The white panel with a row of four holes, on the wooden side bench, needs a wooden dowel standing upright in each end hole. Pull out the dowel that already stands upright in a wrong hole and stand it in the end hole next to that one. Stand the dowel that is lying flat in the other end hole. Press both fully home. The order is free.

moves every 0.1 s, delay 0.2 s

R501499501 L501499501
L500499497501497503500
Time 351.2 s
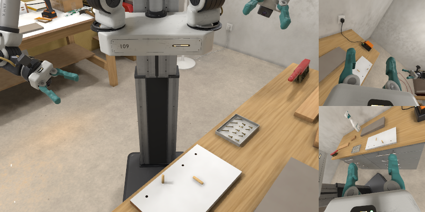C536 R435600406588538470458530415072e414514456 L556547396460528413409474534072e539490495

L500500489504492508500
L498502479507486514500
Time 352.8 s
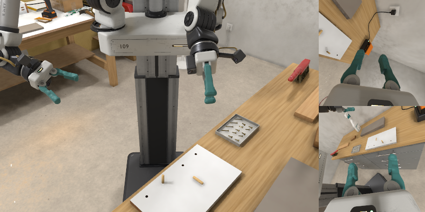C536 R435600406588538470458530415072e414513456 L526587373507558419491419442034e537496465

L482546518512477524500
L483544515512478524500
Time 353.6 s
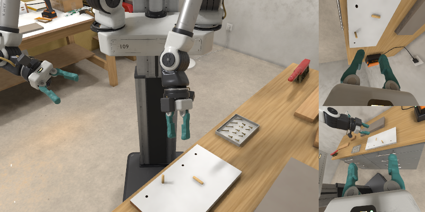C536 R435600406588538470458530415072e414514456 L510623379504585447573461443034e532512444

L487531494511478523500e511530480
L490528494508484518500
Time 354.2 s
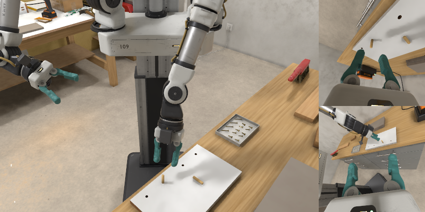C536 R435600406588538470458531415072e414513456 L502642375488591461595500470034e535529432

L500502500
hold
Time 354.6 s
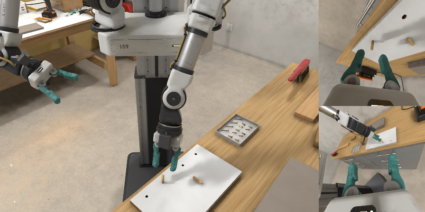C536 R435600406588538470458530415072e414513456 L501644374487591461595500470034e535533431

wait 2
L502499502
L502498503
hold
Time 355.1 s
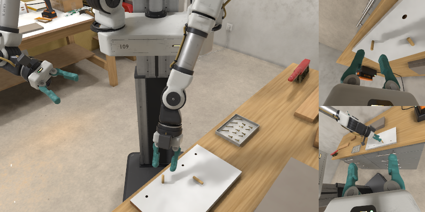C536 R435600406588538470458531415072e414514456 L501644374487591461595500470034e534533431

hold
L501501501
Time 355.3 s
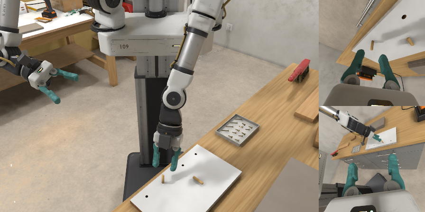C536 R435600406588538470458531415072e414514456 L501644374487591461595500470034e534532431

L500508498
L499516496
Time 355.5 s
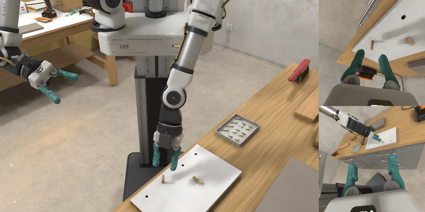C536 R435600406588538470458531415072e414514456 L501644374487591461595500470034e534532431

L499519494
L499518494
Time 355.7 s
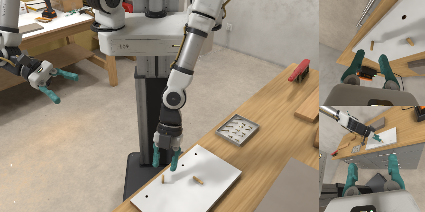C536 R435600406588538470458531415072e414514456 L501645374487591461595500470034e534533430

L500513495
L500508498
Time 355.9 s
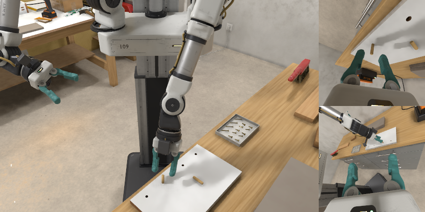C536 R435600406588538470458531415072e414514456 L501650373487591461595500470034e533537429

hold
hold
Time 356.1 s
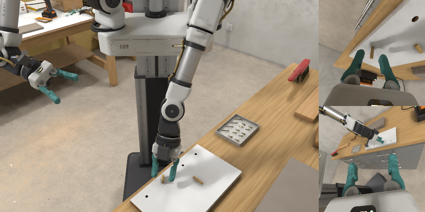C536 R435600406588538470458531415072e414513456 L500653371487591461595500470034e533541428

L501499501
L501499501500500500466
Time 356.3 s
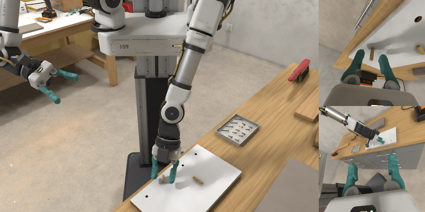C536 R435600406588538470458531415072e414513456 L500654371487591461595500470034e533542428

hold
hold
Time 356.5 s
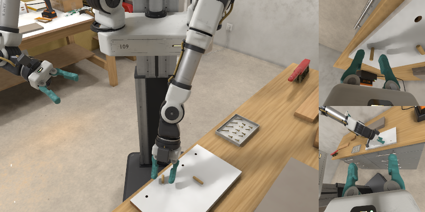C536 R435600406588538470458530415072e414513456 L500654371487591461595500470034e533542428

hold
hold
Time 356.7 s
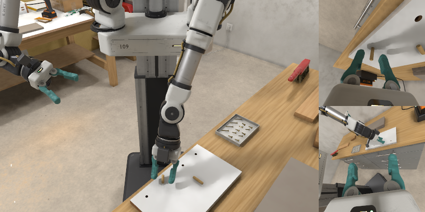C536 R435600406588538470458531415072e414514456 L500654371488591461595500470034e533542428

hold
hold
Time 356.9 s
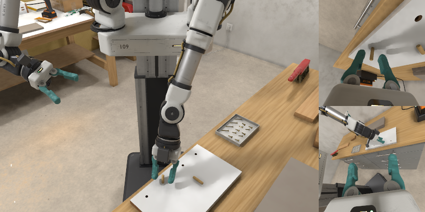C536 R435600406588538470458531415072e414514456 L500654371488591461595500470022e533542428

hold
hold
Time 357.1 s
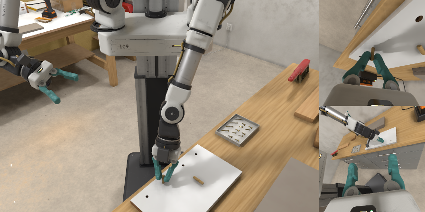C536 R435600406588538470458531415072e414514456 L500654371488591461595500470006e533542428

hold
L501497501
L501495501
L501492502
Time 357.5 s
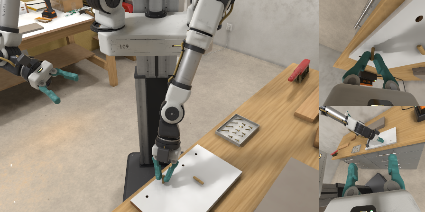C536 R435600406588538470458531415072e414513456 L500654371488591461595500470006e533542428

L500491501
L494490494
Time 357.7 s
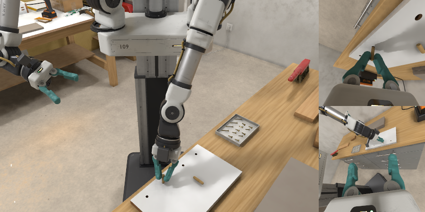C536 R435600406588538470458531415072e414513456 L500653371488591461595500470006e533541428

L487491487
L480495480
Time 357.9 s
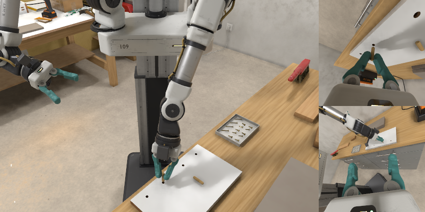C536 R435600406588538470458531415072e414513456 L500651370488591461595500470006e534540428

L477499476
L481502480
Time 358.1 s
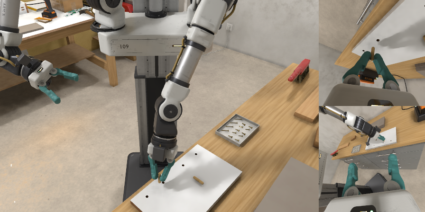C536 R435600406588538470458531415072e414514456 L496649367488591461595500470006e535542428

L488503487
R501499502 L494503494
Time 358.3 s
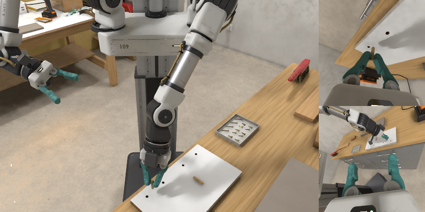C536 R435600406588538470458531415072e414514456 L492650362488592462595500470006e535547427

L497502498
hold
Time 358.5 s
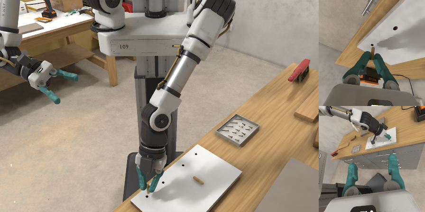C536 R435600406588538470458531415072e414513456 L489651360488591461595500470006e534551426

hold
hold
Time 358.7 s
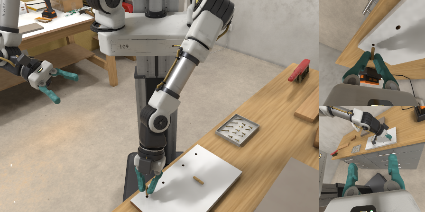C536 R435600406588538470458530415072e414513456 L489651359488591461595500470006e533552426

hold
hold
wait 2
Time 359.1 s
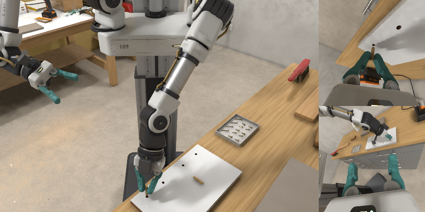C536 R435600406588538470458531415072e414514456 L489651359488591461595500470006e533553426

L501502501
L501504501
L501504501
L501502501
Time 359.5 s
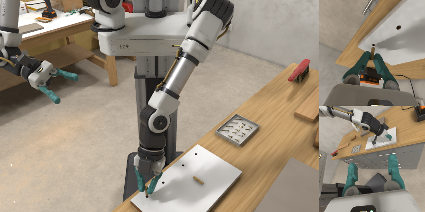C536 R435600406588538470458531415072e414514456 L489651359488591461595500470006e533553426

hold
hold
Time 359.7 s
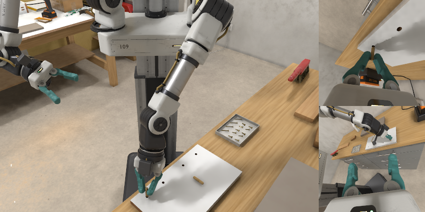C536 R435600406588538470458531415072e414514456 L489652359488591461595500470006e533554426

hold
L501500502
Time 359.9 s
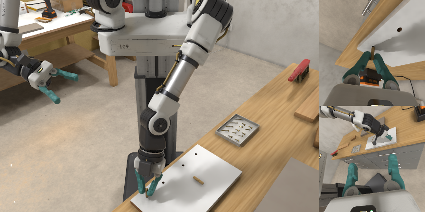C536 R435600406588538470458531415072e414514456 L489653359488591461595500470006e533554426

L501501502
L501501502
L501500501
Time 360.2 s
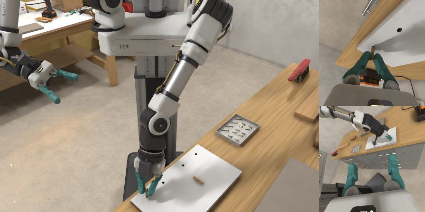C536 R435600406588538470458531415072e414514456 L489653359488591461595500470006e533554426

hold
hold
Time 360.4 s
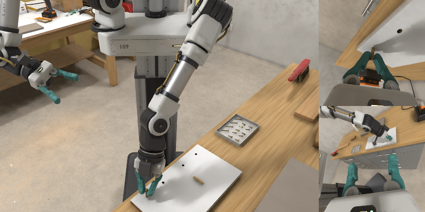C536 R435600406588538470458531415072e414514456 L489653359488591461595500470006e533554426

hold
L501499501
L501500501
L501501501
L501502501
hold
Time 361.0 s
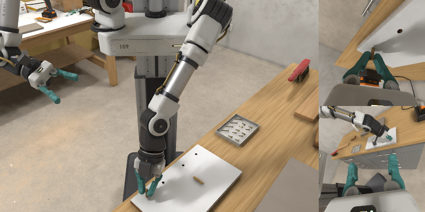C536 R435600406588538470458530415072e414514456 L489654359488591461595500470006e533555426

hold
L501501501
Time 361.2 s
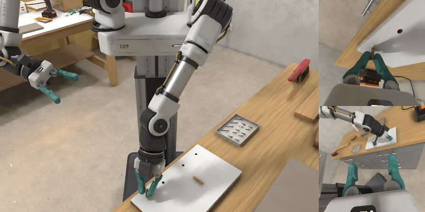C536 R435600407588538470458530415072e414514456 L489654359487591461595500470006e533555426

L501501501500500500522
L501500501
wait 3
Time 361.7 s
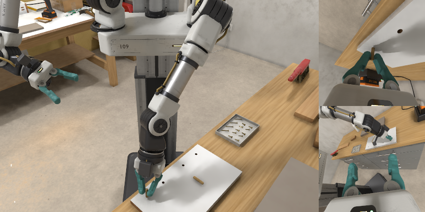C536 R435600406588538470458531415072e414514456 L489654359487591461595500470006e533555426

hold
L501498502
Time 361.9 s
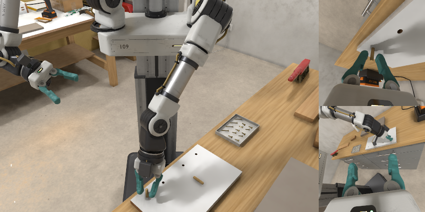C536 R435600406588538470458531415072e414514456 L489654359488591461595500470028e533555426

L501492502
L501485502
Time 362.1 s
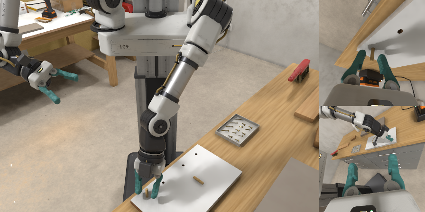C536 R435600406588538470458531415072e414514456 L489654359488591461595500470028e533555426

L502478503
L502476503500499500500
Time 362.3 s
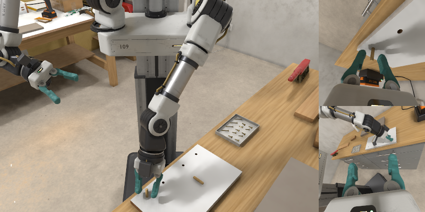C536 R435600406588538470458531415072e414514456 L489653359488591461595500470028e533554426

L506479504501493500500
L510485505503485501500
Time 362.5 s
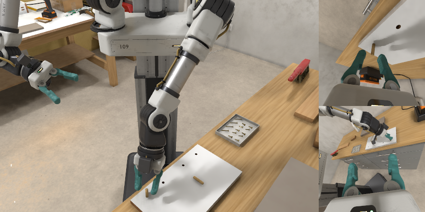C536 R435600406588538470458531415072e414514456 L489649360488591461595500470028e534551426

L519491508504477501500e496486503
L528496512505472501500e498486503
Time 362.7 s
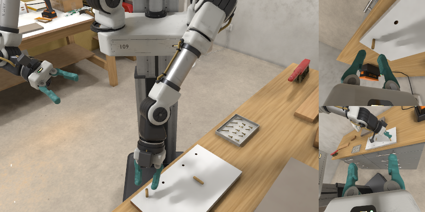C536 R435600406588538470458531415072e414514456 L490645360489591461596500473028e535547427

L537499515505470501500e503486503
L543503517505469501488e507488503
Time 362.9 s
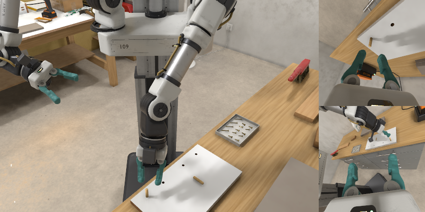C536 R435600406588538470458531415072e414514456 L493643361494592462599502487028e534544427

L545506519505469501500e508491502
L545510520506469501500e509494502
